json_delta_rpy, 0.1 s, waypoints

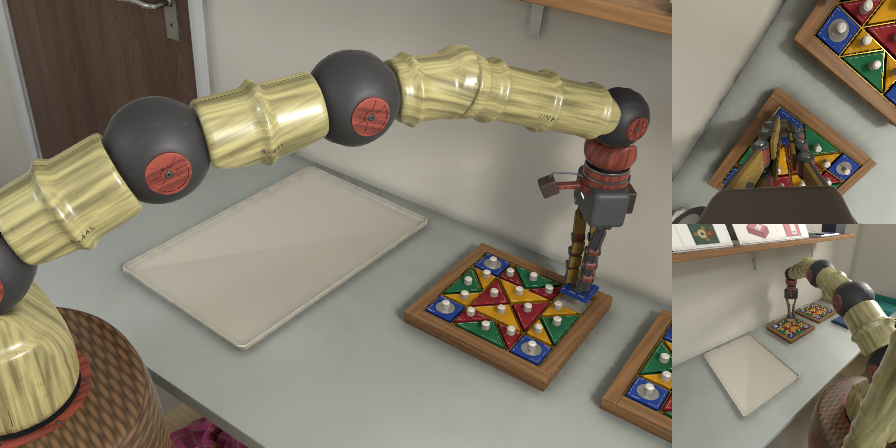R 846 -213 74, 0 0 -100, -60 -80 0, 10. Base. Camera -62 -757 832, 51 66 -56, 80 -61 1

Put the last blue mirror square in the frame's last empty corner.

{"arm": {"position": {"x": -1.5, "y": 2.2, "z": -19.1}, "rotation": {"roll": -0.1, "pitch": 0.1, "yaw": 0.6}, "grip": 0.06}, "base": {"forward": 0.0, "left": 0.2, "turn_left": 0.0}}
